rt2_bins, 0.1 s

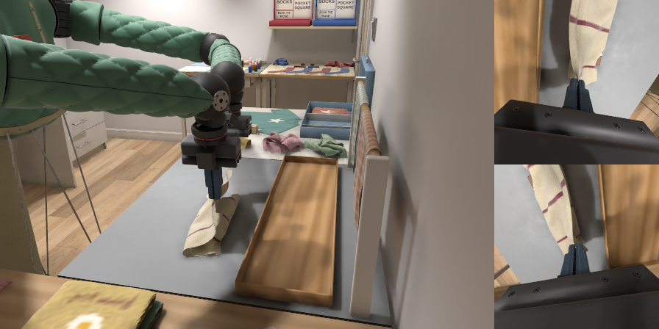R 718 -329 127, 2 9 -100, 99 -11 1, 2. L 716 -134 117, 0 -8 -100, -99 10 -1, 2. Base. Camera 875 -1063 494, -11 92 -38, 99 12 -1

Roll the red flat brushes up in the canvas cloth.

0 121 127 133 128 128 128 243 123 128 132 127 129 128 255 128 128 128
